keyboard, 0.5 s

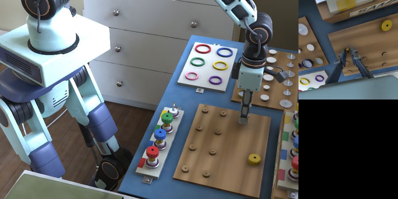R 277 827 975, 1 100 0, -30 0 -95, 17. Base. Camera 873, 0 62 78, 100 0 0

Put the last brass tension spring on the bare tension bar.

> a69 r43 w11 x9
